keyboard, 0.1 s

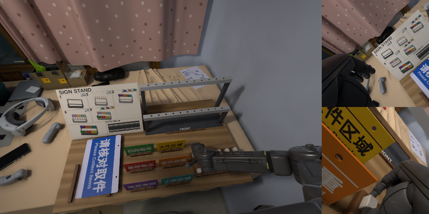R 176 747 302, 10 99 1, -14 1 99, 7, tips 13 24 104, 14 52 106, 6 37 57, -8 34 51, -17 34 46. L -411 240 81, 0 100 0, 14 0 -99, 81, tips 13 10 103, 18 -89 104, 3 -90 105, -11 -90 102, -24 -88 86. Base. Head -8 50. Camera 822, 0 77 64, 100 0 0

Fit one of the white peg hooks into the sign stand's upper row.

R> r2 x7
